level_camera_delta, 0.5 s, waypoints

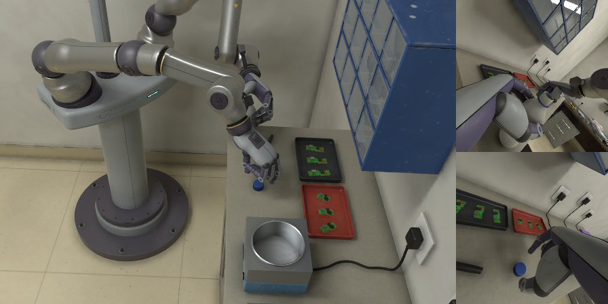R 130 898 830, 0 100 0, 80 0 -59, 30, tips 17 16 136, 26 87 138, 6 37 99, -11 31 88. L 97 851 1032, -48 22 -85, -87 -2 49, 46, tips 17 -20 137, 25 -81 138, 6 -84 138, -15 -84 134. Camera 952, 4 70 71, 100 -5 0

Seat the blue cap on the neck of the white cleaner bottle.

R500500500500500500499t500500500i500500500m500500500r500500500 L500507500500500500485t502472493i498519495m500507498r500504499
